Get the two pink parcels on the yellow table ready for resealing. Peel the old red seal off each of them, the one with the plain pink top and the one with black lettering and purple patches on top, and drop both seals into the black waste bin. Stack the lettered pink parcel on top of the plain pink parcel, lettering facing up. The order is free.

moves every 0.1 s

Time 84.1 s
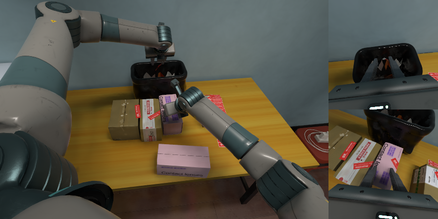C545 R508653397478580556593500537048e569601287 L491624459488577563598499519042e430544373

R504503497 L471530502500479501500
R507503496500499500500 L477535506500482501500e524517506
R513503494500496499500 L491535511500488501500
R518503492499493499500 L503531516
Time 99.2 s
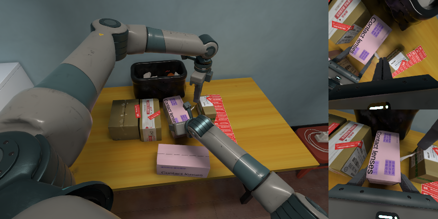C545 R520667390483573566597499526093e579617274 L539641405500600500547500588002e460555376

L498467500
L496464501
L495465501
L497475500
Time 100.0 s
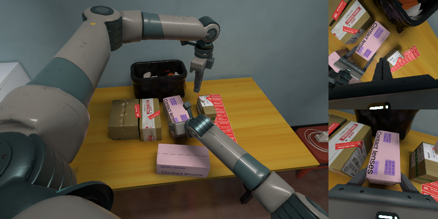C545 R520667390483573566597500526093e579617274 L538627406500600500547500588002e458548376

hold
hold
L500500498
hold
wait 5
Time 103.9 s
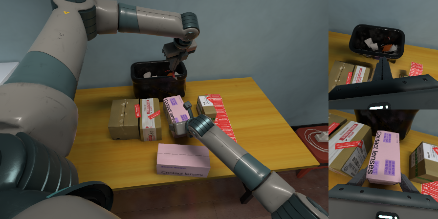C545 R520667390483573566597500526093e579617274 L509615436485587548592494539002e441539374

L468491537510513506500e476502496
L467496537508511505500e478503496
L469501536506508504500e484504497
L470507534505506503500
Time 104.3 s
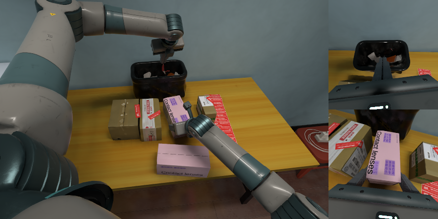C545 R520667390483573566597500526093e579617274 L498614449488581558597496526001e432540373

L475513530503504502500
L479516523
L488510514
hold
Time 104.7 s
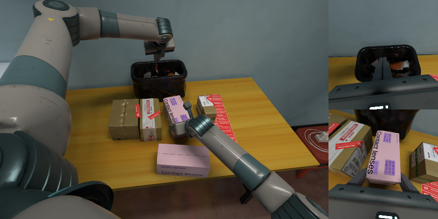C545 R520667389483573566597500526093e579617274 L491619459488579560597498522001e430544372

hold
L500498498
hold
hold
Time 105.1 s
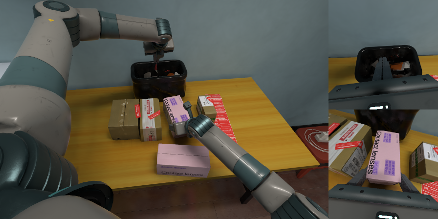C545 R520667389483573566597500526093e579617274 L491620459488579560597497522001e429544373

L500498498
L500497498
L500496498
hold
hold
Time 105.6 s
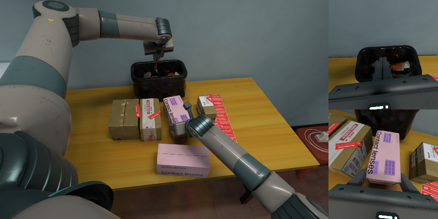C545 R520667389483573566597499526093e579617274 L491619459488579560597497522001e429544372

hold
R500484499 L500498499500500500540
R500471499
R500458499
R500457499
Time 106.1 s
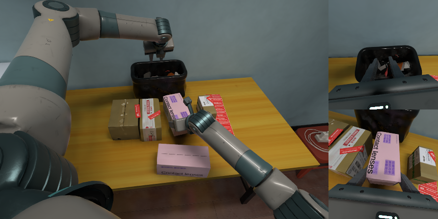C545 R520660389483573566597499526094e581615275 L491619459488579560597497522041e429544372

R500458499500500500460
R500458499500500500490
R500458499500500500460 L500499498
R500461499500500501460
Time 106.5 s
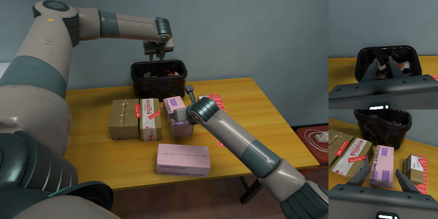C545 R520646390483573566597499526095e583609279 L491619459488579560597497522041e429544372

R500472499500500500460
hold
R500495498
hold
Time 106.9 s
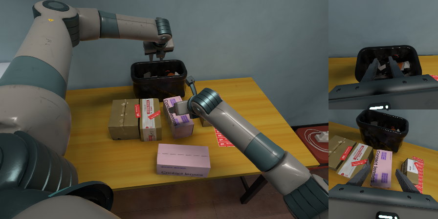C545 R520639390483573566597499526085e584606280 L491619459488579560597497522041e429544372

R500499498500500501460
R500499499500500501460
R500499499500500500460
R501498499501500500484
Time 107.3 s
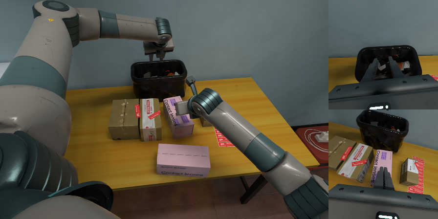C545 R520639390483573566597500526001e584606280 L491619459488579560597497522041e429544372

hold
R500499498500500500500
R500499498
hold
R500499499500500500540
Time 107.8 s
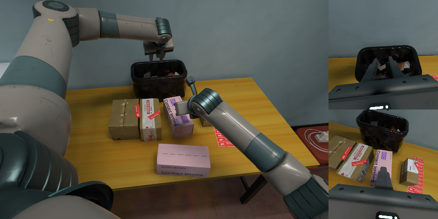C545 R520639390483573566597500526000e584606280 L491619459488579560597497522041e429544372

R500502499500500500540 L499497497
R499507500498500500540 L497496494
R499512500497500499540 L495495492
R498514501497500499540 L494495490
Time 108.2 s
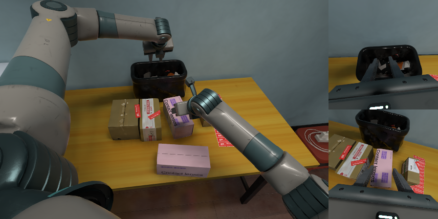C545 R520641390483575564597500526080e583606281 L490619458488579560597497522041e428543372

R498514501497500499536 L493495490
R499514501497500499500 L494495490
R499515501496500499500 L493495491
R499517502 L494495490
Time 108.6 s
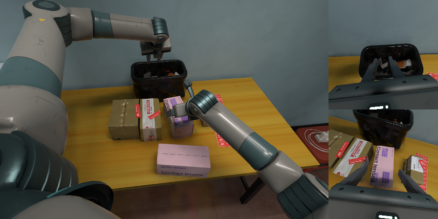C545 R519647391484577561597500526116e581606282 L487618455488579560597497522041e424543371

R498521504498501500500 L494494491
R498525506 L494494490
R497528508500500500500e486503503 L494494491
R498530508e488498505 L494495490
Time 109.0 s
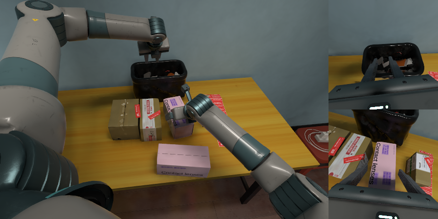C545 R519655393484579560597500525116e577608282 L485616452488579560597497522041e421543370

R497531509e487496506 L494495490
R498530509 L494495490
R498524506 L495496492
hold
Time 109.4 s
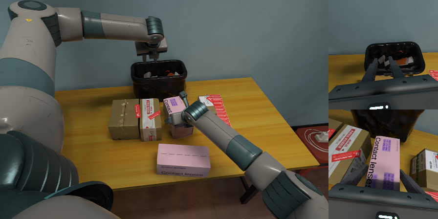C545 R518665396484579560597500526116e572607283 L483615450488579560597497522041e418543369

R499503500
hold
hold
R500498498500500500460
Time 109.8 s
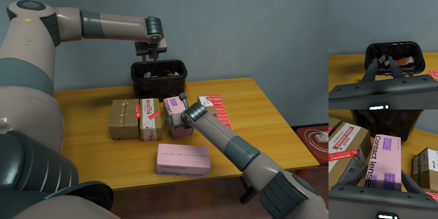C545 R517668397484579560597500526116e572608283 L483615449488579560597497522041e417543369

R500498498500500500460
R500498498500500500460
R500498499500500500490 L500498498
R501498499500500500490
R501498499500500500490
hold
R500499498
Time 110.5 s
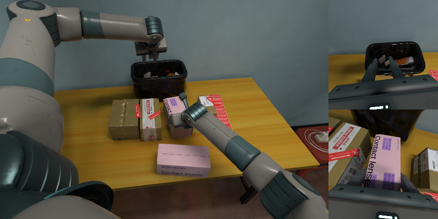C545 R518667397484579560597500526093e572608283 L483615449488579560597497522041e417543368

hold
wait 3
R500481499
R500464499
R500448500
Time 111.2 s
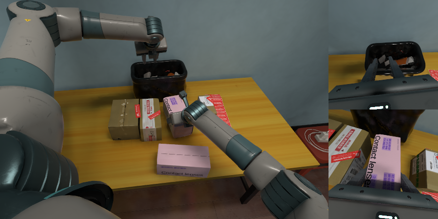C545 R518663397484579560597500526093e573606284 L483615449488579560597497522041e417543368

R500445498
R500445498
R500447497
R500457492500496500500
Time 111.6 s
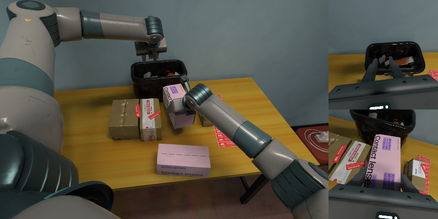C545 R517647397484579559597500526093e577598287 L483615449488579560597497522041e417543368

R501468484500490500500
R503481474501484500500
R503491467501479500500
R503497462500477501500
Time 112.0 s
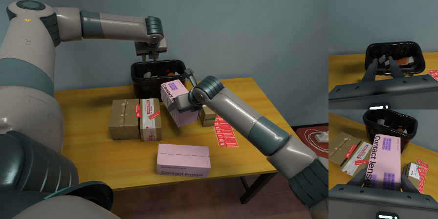C545 R518637390475579557591499540093e587596285 L483615449488579560597497522041e417543368

R503500461500476501500
R503500461500476500500
R503500461500476500500
R503499460500476500500
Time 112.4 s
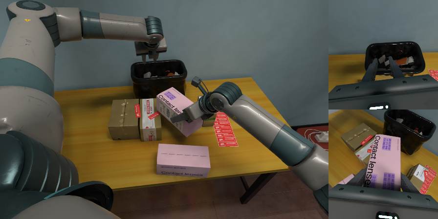C545 R519637377461579547576499565093e598597279 L483615449488579560597497522041e417543368

R503499460500476501500
R504499459500476501500
R504500459500476501500
R504500459500476500500
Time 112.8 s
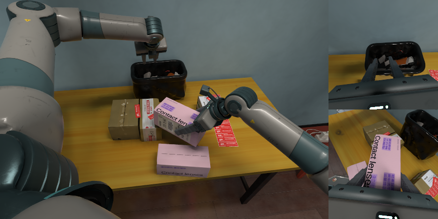C545 R520637364448579534555500583093e606597273 L483615449488579560597497522041e417543368

R504500459500475500500
R504499459500475500500
R505499459500476500500
R505499459500476500500
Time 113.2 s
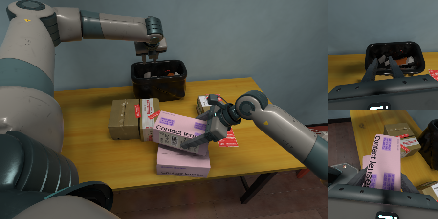C545 R521637350441579518529499596093e611597270 L483615449488579560597497522041e417543368

R506500461499477500500
R504500472499484501500
hold
R500499495500497501500
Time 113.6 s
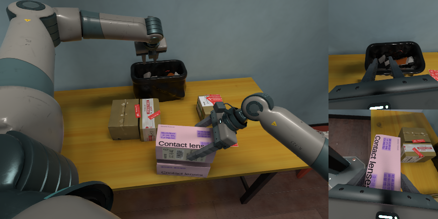C545 R523638340438579505509500600093e613597268 L483615449488579560597497522041e417543369

R500499498
hold
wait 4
R501499498
hold
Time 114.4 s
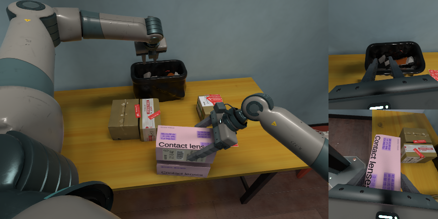C545 R523638340438579505507500600093e613597268 L483615449488579560597497522041e417543369

hold
hold
R500507498
R500516498
R500519498
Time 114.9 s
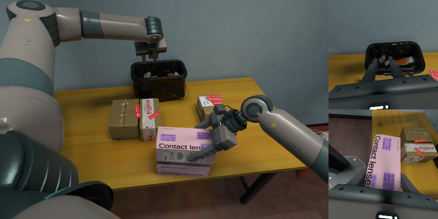C545 R523639340438579504507500600093e613598267 L483615449488579560597497522041e417543369

R500515499
R500509499
R500506499
hold
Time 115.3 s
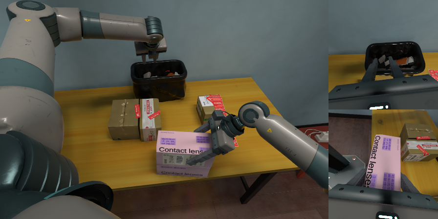C545 R523645340438579504507500600093e612601266 L483615449488579560597497522041e417543369

hold
hold
R500500498500500500527
hold
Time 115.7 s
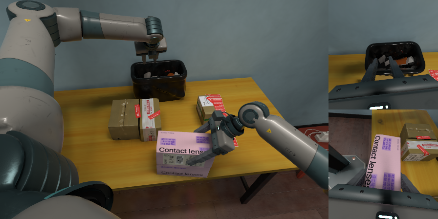C545 R523646340438579504507500600108e612601266 L483615449488579560597497522041e417543369

hold
R500499499
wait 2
R506491498
R516478497
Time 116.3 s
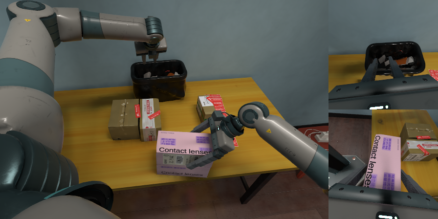C545 R523646340438579504507500600120e612601266 L483615449488579560597497522041e417543369

R525466497
R530460497
R531460496
R531459496
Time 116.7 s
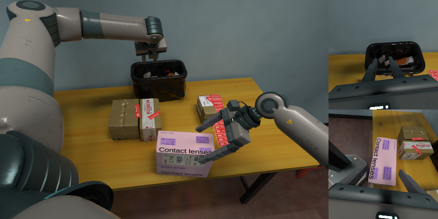C545 R532633339438579505508500600120e619594265 L483615449488579560597497522041e417543369

R525466496500500500500
R515478497
R506491498
hold
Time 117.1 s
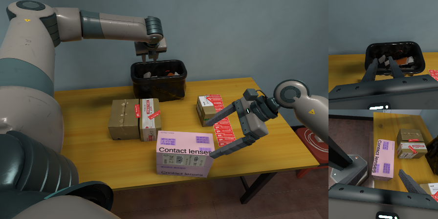C545 R539625338438579505508500600120e623589263 L483615450488579560597497522041e417543369

hold
hold
hold
hold
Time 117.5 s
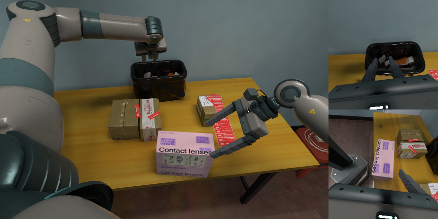C545 R539625338438579505508500600120e623589263 L483615449488579560597497522041e417543369

hold
hold
hold
hold
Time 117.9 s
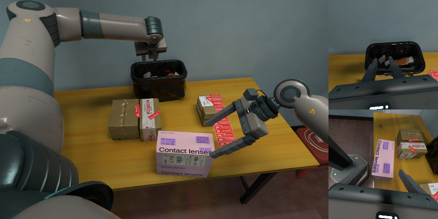C545 R539625339438579505508500600120e623589263 L483615449488579560597497522041e417543369

done
